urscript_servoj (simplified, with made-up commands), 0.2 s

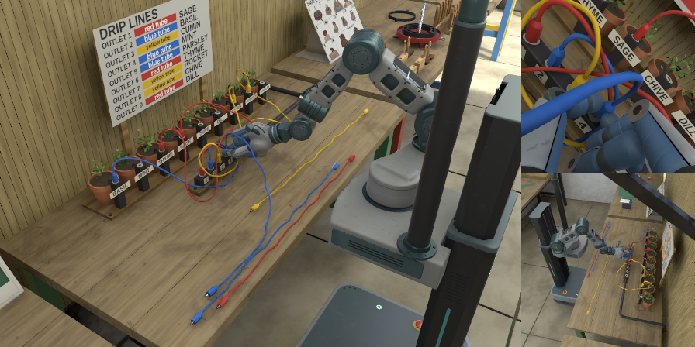R joints 104 -117 46 109 -5 -39 89, 597 -4 68, 85 27 -45, 27 -96 -6, 4, tips 0 -22 158, -17 0 123, 0 1 148, 23 0 94. Torso joints 545. Base. Camera -217 1057 916, 45 -68 -58, -84 -54 -1
servoj([1.8160, -2.0411, 0.8084, 1.9080, -0.0881, -0.6768, 1.5536])
rq_move(249)
set_thumb([0.000, -0.022, 0.158])
set_index([-0.017, 0.000, 0.123])
set_middle([0.000, 0.001, 0.148])
set_ring([0.023, 0.000, 0.094])
set_torso([0.545])
set_base([0.000, 0.000, 0.0000])

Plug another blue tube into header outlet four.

servoj([1.8106, -2.0380, 0.8261, 1.9028, -0.0883, -0.6850, 1.5543])
rq_move(255)
set_thumb([0.000, -0.006, 0.151])
set_index([-0.024, 0.000, 0.113])
set_middle([0.000, -0.013, 0.138])
set_ring([0.024, 0.000, 0.098])
